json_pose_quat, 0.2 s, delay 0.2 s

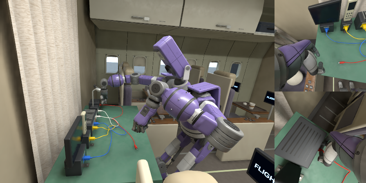R 568 -469 37, 12 56 -82, -17 -80 -57, 0, tips 14 37 105, 18 57 108, 6 45 63, -10 43 56. L 418 223 195, -26 -28 -93, -88 -32 34, 13, tips 17 -27 106, 17 -67 108, 7 -44 74, -10 -40 66. Base. Camera 649 794 569, -30 -91 -29, -95 30 6
{"right": {"position": [0.568, -0.469, 0.037], "rotation": [0.298, -0.949, 0.098, -0.033], "gripper": 0.000, "thumb": [0.014, 0.037, 0.105], "index": [0.018, 0.057, 0.108], "middle": [0.006, 0.045, 0.063], "ring": [-0.010, 0.043, 0.056]}, "left": {"position": [0.418, 0.223, 0.195], "rotation": [0.190, 0.813, -0.549, -0.029], "gripper": 0.013, "thumb": [0.017, -0.027, 0.106], "index": [0.017, -0.067, 0.108], "middle": [0.007, -0.044, 0.074], "ring": [-0.010, -0.040, 0.066]}, "base": [0.000, 0.000, 0.000]}

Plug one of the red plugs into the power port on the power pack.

{"right": {"position": [0.581, -0.467, 0.040], "rotation": [0.299, -0.949, 0.091, -0.037], "thumb": [0.021, 0.060, 0.089], "index": [0.024, 0.033, 0.090]}, "left": {"position": [0.421, 0.223, 0.194], "rotation": [0.191, 0.813, -0.549, -0.030], "thumb": [0.017, -0.028, 0.107], "index": [0.018, -0.067, 0.108]}, "base": [0.000, 0.000, 0.001]}
